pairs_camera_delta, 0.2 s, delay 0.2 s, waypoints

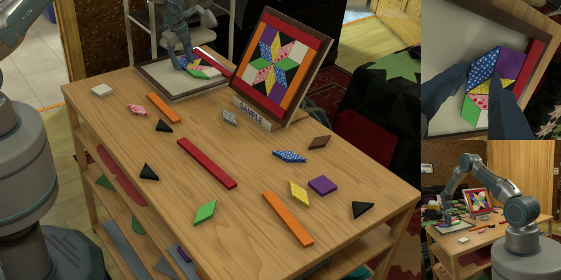R -79 -299 1704, 23 66 72, 80 -55 24, 43. Base. Camera 840, 2 -79 -61

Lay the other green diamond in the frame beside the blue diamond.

position x=+1 y=-20 z=-40 rotation rx=+0.1 ry=-0.2 rz=+0.0 grip=+4 | base forward=+0 left=+1 turn_left=+0.0
